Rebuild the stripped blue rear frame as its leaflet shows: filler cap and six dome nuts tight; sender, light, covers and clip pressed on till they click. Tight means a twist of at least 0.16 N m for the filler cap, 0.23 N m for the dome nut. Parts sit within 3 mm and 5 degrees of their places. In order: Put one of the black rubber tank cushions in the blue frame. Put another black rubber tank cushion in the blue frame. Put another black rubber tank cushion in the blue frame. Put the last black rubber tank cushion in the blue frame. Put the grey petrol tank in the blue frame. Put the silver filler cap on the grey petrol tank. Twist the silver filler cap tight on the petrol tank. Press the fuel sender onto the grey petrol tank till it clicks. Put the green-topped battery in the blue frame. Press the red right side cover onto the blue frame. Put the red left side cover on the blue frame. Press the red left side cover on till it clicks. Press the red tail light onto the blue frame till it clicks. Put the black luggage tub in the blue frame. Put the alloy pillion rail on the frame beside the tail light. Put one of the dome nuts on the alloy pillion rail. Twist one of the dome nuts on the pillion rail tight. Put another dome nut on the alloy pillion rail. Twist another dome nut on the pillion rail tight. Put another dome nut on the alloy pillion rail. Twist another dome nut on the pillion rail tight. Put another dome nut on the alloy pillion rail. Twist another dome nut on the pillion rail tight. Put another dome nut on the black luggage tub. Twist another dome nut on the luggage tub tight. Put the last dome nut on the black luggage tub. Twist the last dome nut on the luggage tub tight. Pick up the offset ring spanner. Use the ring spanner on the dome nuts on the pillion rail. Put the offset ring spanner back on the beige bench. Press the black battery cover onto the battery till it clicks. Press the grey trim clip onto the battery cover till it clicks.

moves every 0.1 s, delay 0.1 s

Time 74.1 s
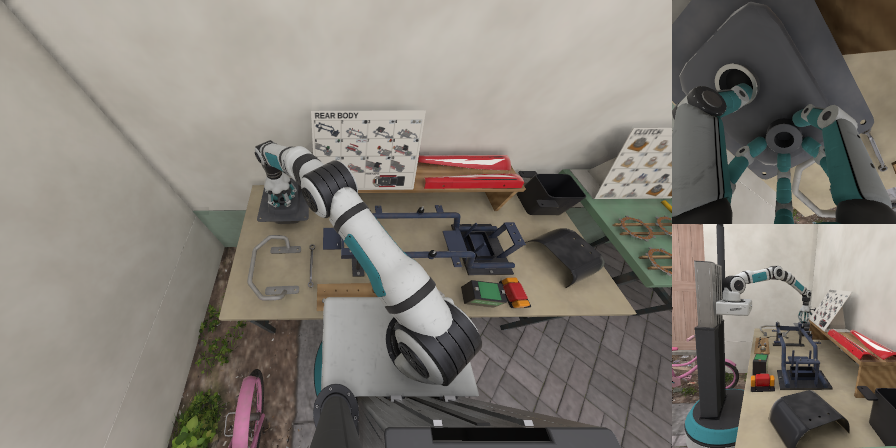C557 R442693409500600500503500400070t500432647i528491647m518525647r482525647l471491647e497591332 E500557

Ri495501500m497496500r503496500l505502500
Rt500504500i499500500m499499500r500499500l501500500
Rt500518499i484506491m490486492r510487492l516506492
Rt500531496i469510479m481474480r519474480l531510480
Rt500541492i460513469m476466469r524467470l539513469
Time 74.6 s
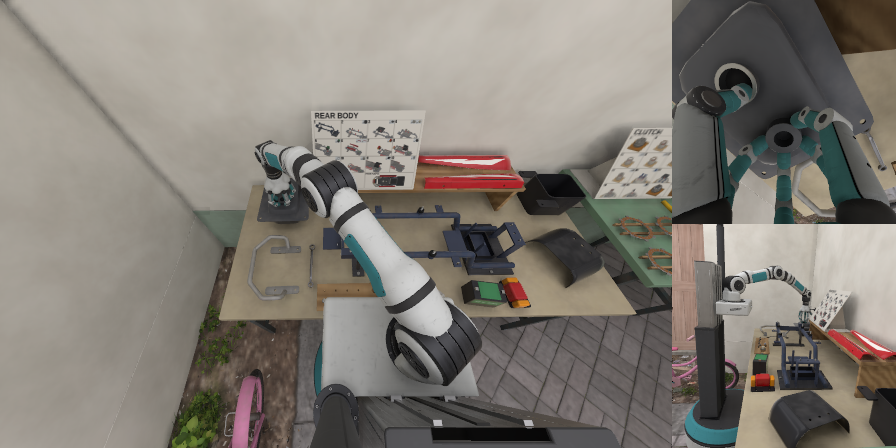C557 R442693409500600500503500400064t500432646i525492647m515522647r484522647l475492647e497591332 E500557

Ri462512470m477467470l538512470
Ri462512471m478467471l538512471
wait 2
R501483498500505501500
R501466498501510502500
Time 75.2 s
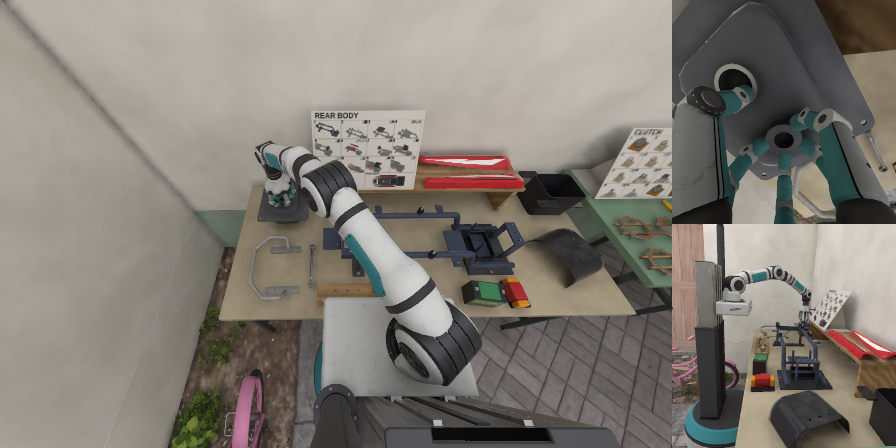C557 R442693409500600501503501400062t500434646i524492646m514521646r486521646l476492646e497591332 E500557

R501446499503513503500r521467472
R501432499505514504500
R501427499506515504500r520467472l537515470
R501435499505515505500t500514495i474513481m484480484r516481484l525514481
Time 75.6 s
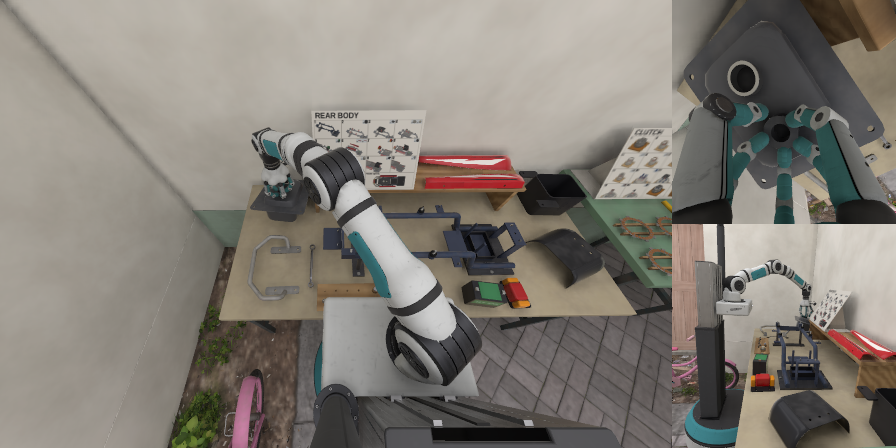C557 R442675408497600503486503401017t500466641i507493638m505505636r494505636l492493638e501578327 E500557

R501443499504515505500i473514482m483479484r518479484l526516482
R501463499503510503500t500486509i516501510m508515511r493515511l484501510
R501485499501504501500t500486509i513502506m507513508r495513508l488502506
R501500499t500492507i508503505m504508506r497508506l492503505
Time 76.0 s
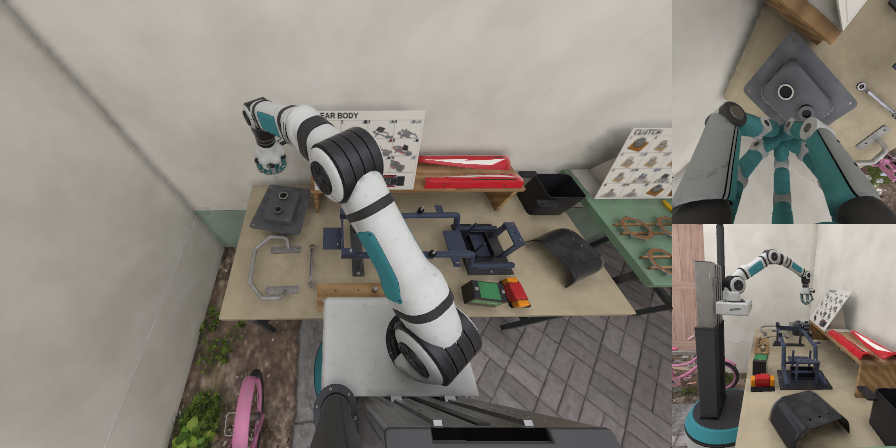C557 R442651409492599512466508406018t500470643i509493643m507508643r493508643l490493643e505564321 E500557

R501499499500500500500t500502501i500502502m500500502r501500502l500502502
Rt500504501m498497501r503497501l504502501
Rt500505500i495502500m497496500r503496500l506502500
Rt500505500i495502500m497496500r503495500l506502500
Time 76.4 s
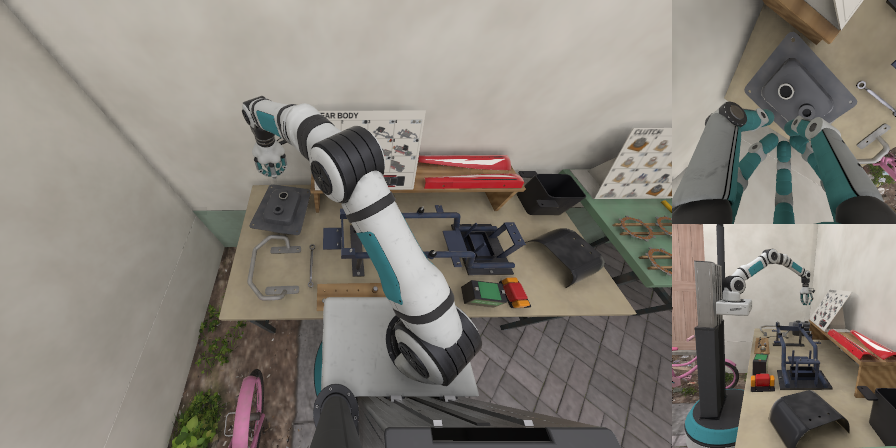C557 R442652409492599511466508406025t500468647i513496647m509512647r492512647l486496647e505564321 E500557

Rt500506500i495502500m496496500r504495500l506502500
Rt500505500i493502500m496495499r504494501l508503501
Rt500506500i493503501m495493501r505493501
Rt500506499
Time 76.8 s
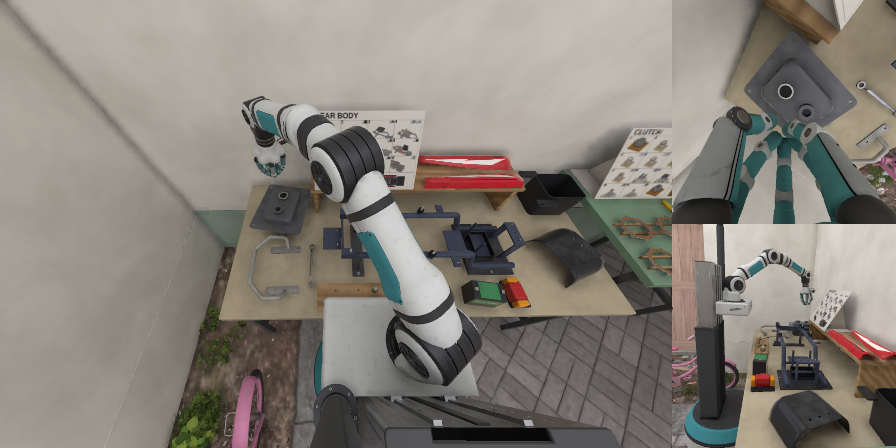C557 R442652409492599511466508406016t500474647i509496648m507509648r494509649l491496650e505564321 E500557

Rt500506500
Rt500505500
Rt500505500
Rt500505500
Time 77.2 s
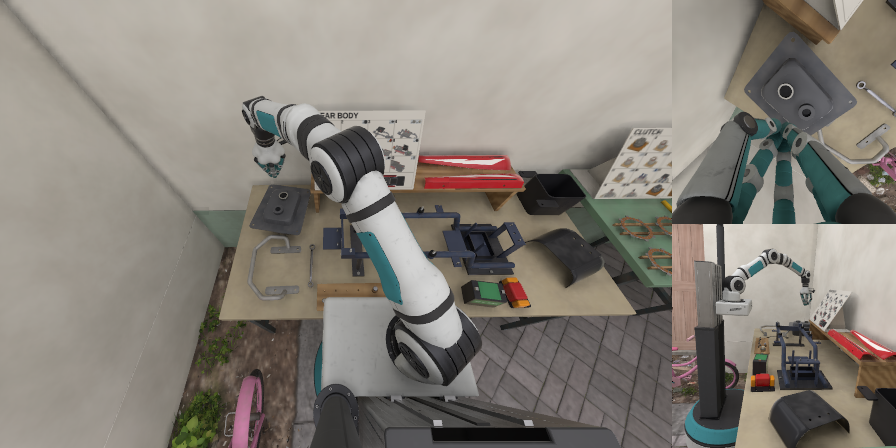C557 R442652409492599511466508406010t500482647i507495651m506508652r494508652l493495651e505564321 E500557

Rt500506500
R501503497500499500500t500502500i504501497m501502496r499502496l495501497
R500510495499498499500t500498499i512498498m506508497r495508497l488498498
R499517492498498499500t500494499i514497497m507509496r494509496l486497497
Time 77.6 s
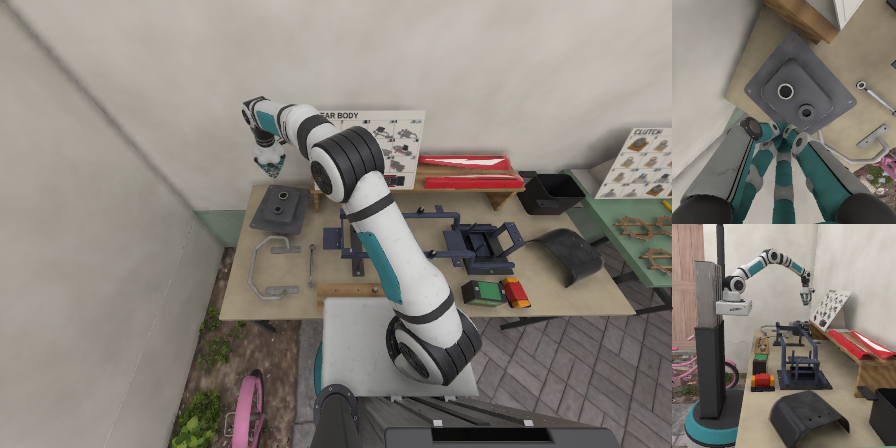C557 R442652409492599511466508406008t500485648i507496650m506508651r493509652l493496650e505564321 E500557

R498523489498497498500t500491499i514496498m507510497r493510497l486496498
R498527487498496498500t500489500i512496499m507510499r493510499l488496499
R498530486498495498500t500489500i511497500m507510500r493510500l489497500
R498530487497495498500t500489500i511497500m507510500r493510500l489497500
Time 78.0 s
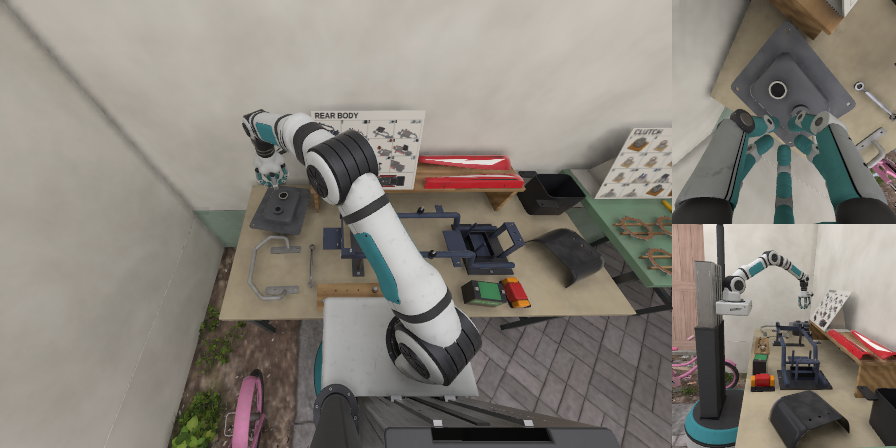C557 R441662405494600508471506405031t500476647i522493646m514519646r487519647l478493647e503567322 E500557

R498529487497495497500t500492500i509497500r494507500l491497500
R499530487497496497500
R498529487498496498500i503499500
R499526488498496499500m501501500
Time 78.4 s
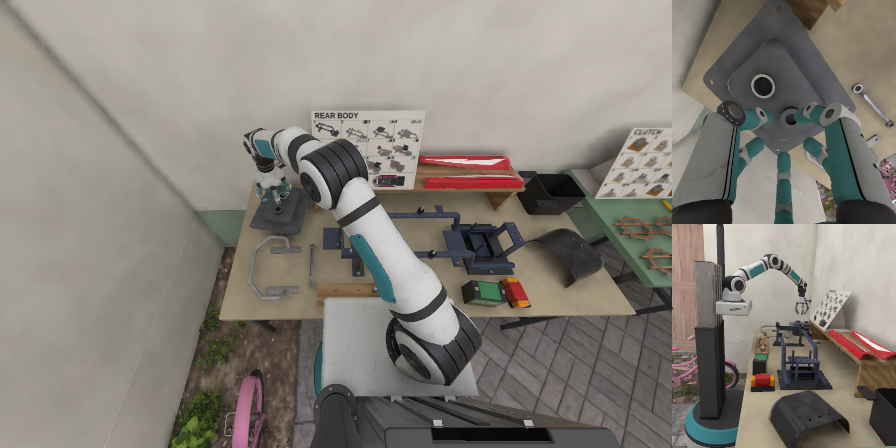C557 R440677399498600503478502402054t500464647i534489647m520528646r479528647l466489647e498574324 E500557

R499520490498497499500
R500513493499498499500
R500505496
R501500498
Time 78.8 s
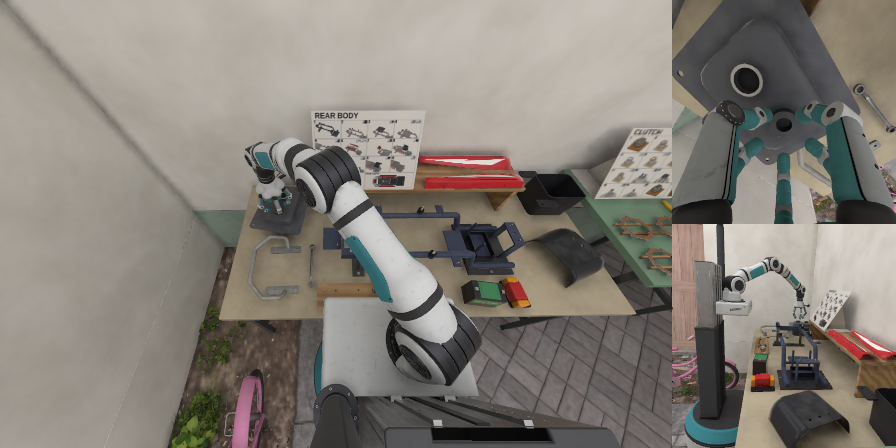C557 R439685395500600500482500402055t500464647i534489646m521529646r479529647l466489647e497576324 E500557

hold
hold
hold
Rt500477501i501500500m500501500r500501500l499500500
Rt500471502
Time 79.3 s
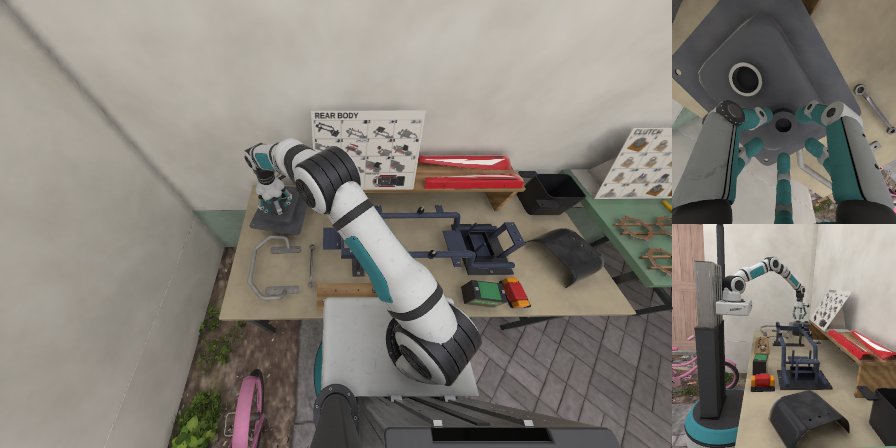C557 R439685395500600501482501402056t500463647i534489646m521529646r479529647l466489647e497576324 E500557

Rt500471500
Rt500478498
Rt500485498
Rt500491499
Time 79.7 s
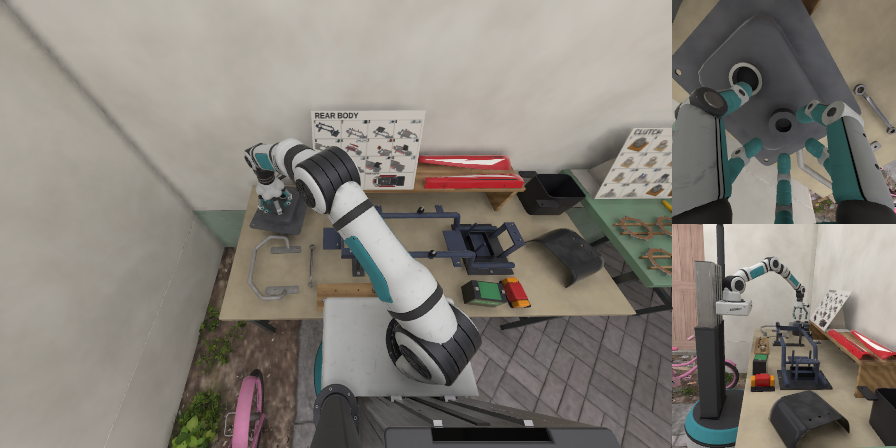C557 R439685395500600501482501402083t500425647i535489647m521530647r479529647l465489647e497576324 E500557

hold
hold
hold
R501502499
R501505499
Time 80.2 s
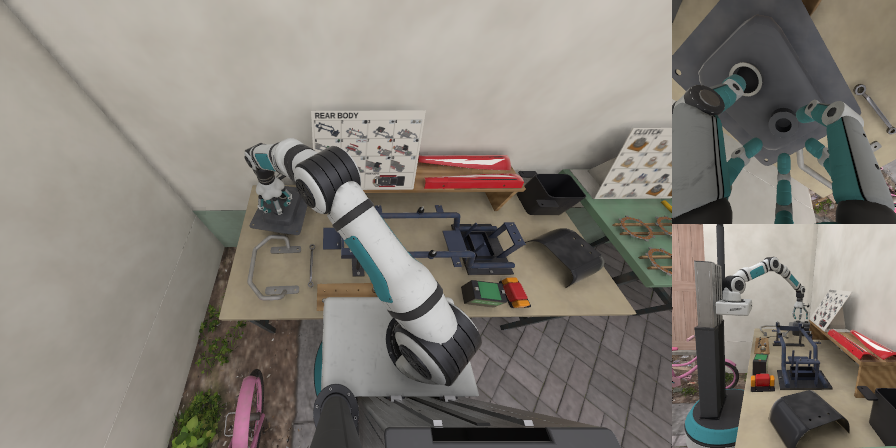C557 R439685395500600501482501402085t500421647i535489647m521530647r479529647l465489647e497576324 E500557

R501509499499500500500
R501510499
R501511499
R501510499
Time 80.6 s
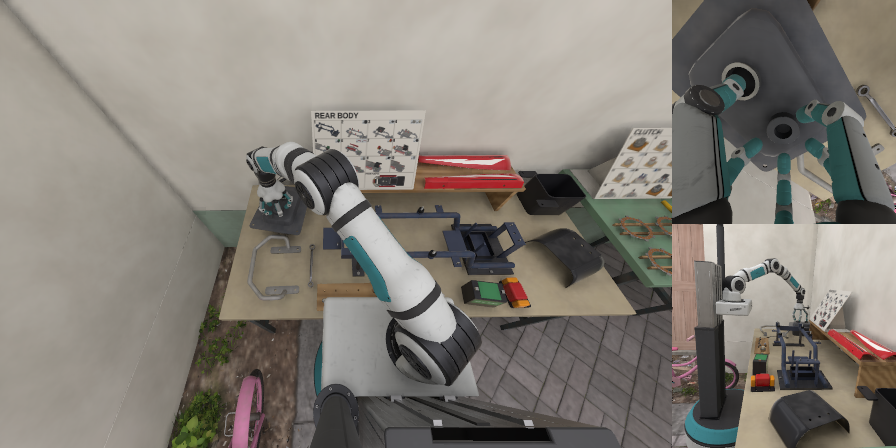C557 R439690395500600499482500402085t500421647i535489647m521530647r479529647l465489647e496579325 E500557

R501508499
R501504500
R501501499
R501500499
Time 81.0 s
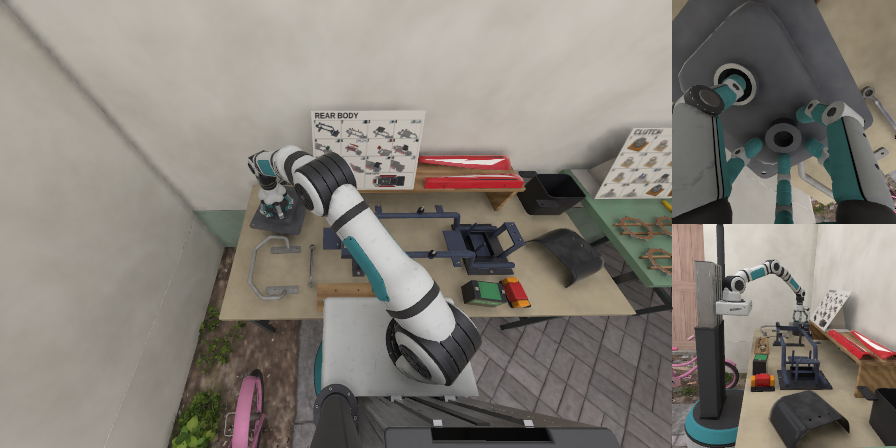C557 R439693395500600500482500402085t500421647i535489647m521530647r479529647l465489647e496581326 E500557

Rr500500499
Rr499501499
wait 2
Rt500513500i497501500m498497500r502497501l503501500
Rt500514500i495501500m497496500l505501500
Rt500513500m497496500
